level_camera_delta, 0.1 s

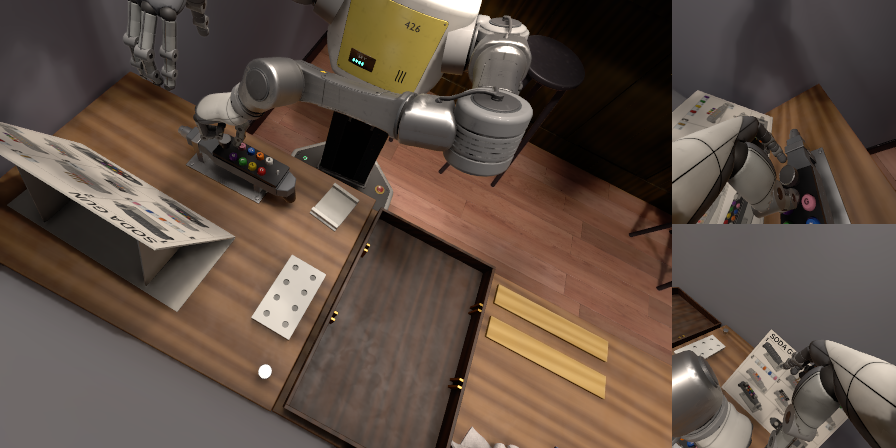R -152 392 449, 0 100 0, -35 0 -94, 104, tips 9 -10 133, 25 112 135, 7 113 135, -11 113 131. L -126 633 489, 0 100 0, 98 0 -18, 25, tips 14 -22 134, 16 -79 136, 7 -47 77, -11 -43 69. Base. Camera 766, 17 89 42, 98 -19 0

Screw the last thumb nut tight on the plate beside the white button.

R500500500500500500500 L500500500500500500499t500499500i500501500m500500502r500500502 B500500500
